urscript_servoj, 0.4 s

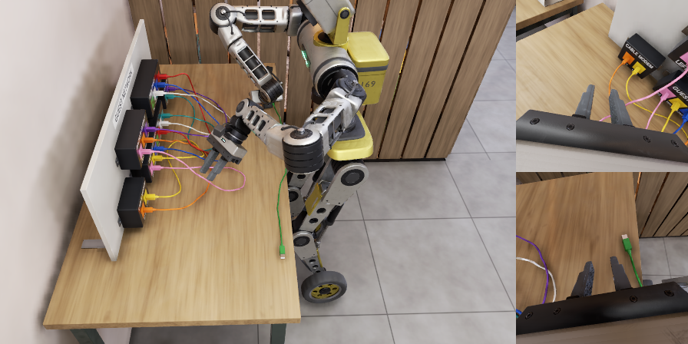R joints 97 4 -128 131 -87 97 28, 223 -180 62, 8 -70 -71, -99 -11 0, 30. L joints 111 57 -121 135 -135 88 -67, 435 274 163, 62 35 -70, 49 -87 1, 27. Torso joints 440. Base. Camera 403 1137 1039, -9 -69 -72, -99 13 0
servoj([1.6965, 0.0768, -2.2264, 2.2847, -1.5193, 1.6908, 0.4905]) # right
rq_move(186) # right
servoj([1.9334, 0.9984, -2.1126, 2.3617, -2.3552, 1.5325, -1.1745]) # left
rq_move(193) # left
set_torso([0.440])
set_base([0.000, 0.000, 0.0000])

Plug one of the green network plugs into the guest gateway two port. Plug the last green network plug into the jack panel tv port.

servoj([1.6962, 0.1085, -2.2428, 2.3249, -1.5232, 1.6793, 0.5325]) # right
servoj([1.8111, 1.0645, -2.1762, 2.4375, -2.4144, 1.7291, -0.8744]) # left
set_base([0.000, 0.000, -0.0005])
